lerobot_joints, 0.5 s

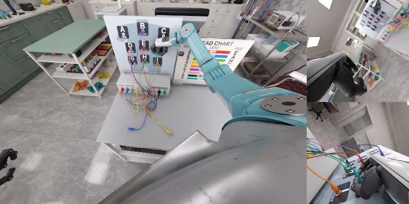R joints 56 43 -14 62 81 -65 -68, 652 -416 269, 49 2 -87, 58 74 34, 2, tips 18 34 106, 18 58 107, 6 45 63. L joints -9 20 29 128 63 -61 -46, 428 338 182, 55 -6 -83, -71 50 -50, 13, tips 18 -27 107, 17 -67 108, 7 -43 74. Torso joints 350. Base. Head -33 52. Camera 116 -41 599, 51 -34 -79, -55 -84 0
{"right_j1.pos": 56.2, "right_j2.pos": 43.0, "right_j3.pos": -13.7, "right_j4.pos": 62.0, "right_j5.pos": 80.6, "right_j6.pos": -64.7, "right_j7.pos": -67.9, "right_grip.pos": 2, "right_thumb_x.pos": 18.2, "right_thumb_y.pos": 34.4, "right_thumb_z.pos": 106.0, "right_index_x.pos": 18.5, "right_index_y.pos": 57.5, "right_index_z.pos": 107.2, "right_middle_x.pos": 6.4, "right_middle_y.pos": 44.8, "right_middle_z.pos": 62.6, "left_j1.pos": -8.9, "left_j2.pos": 20.4, "left_j3.pos": 29.0, "left_j4.pos": 127.9, "left_j5.pos": 63.3, "left_j6.pos": -60.6, "left_j7.pos": -45.6, "left_grip.pos": 13, "left_thumb_x.pos": 17.9, "left_thumb_y.pos": -27.4, "left_thumb_z.pos": 106.7, "left_index_x.pos": 17.2, "left_index_y.pos": -66.8, "left_index_z.pos": 107.8, "left_middle_x.pos": 6.7, "left_middle_y.pos": -43.2, "left_middle_z.pos": 73.6, "t1.pos": 349.6, "forward.pos": 0.0, "left.pos": 0.0, "turn_left.pos": 0.0, "pan.pos": -33.3, "tilt.pos": 52.0}

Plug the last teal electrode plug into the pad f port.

{"right_j1.pos": 54.9, "right_j2.pos": 43.5, "right_j3.pos": -13.4, "right_j4.pos": 63.8, "right_j5.pos": 78.8, "right_j6.pos": -61.9, "right_j7.pos": -67.3, "right_grip.pos": 0, "right_thumb_x.pos": 19.3, "right_thumb_y.pos": 51.5, "right_thumb_z.pos": 96.8, "right_index_x.pos": 22.5, "right_index_y.pos": 40.6, "right_index_z.pos": 95.2, "right_middle_x.pos": 6.4, "right_middle_y.pos": 44.7, "right_middle_z.pos": 62.7, "left_j1.pos": -8.8, "left_j2.pos": 20.4, "left_j3.pos": 28.9, "left_j4.pos": 127.9, "left_j5.pos": 63.1, "left_j6.pos": -60.6, "left_j7.pos": -45.5, "left_grip.pos": 13, "left_thumb_x.pos": 17.8, "left_thumb_y.pos": -27.5, "left_thumb_z.pos": 106.7, "left_index_x.pos": 17.0, "left_index_y.pos": -66.6, "left_index_z.pos": 107.8, "left_middle_x.pos": 6.7, "left_middle_y.pos": -43.2, "left_middle_z.pos": 73.7, "t1.pos": 349.7, "forward.pos": 0.1, "left.pos": 0.0, "turn_left.pos": 0.0, "pan.pos": -33.2, "tilt.pos": 52.0}
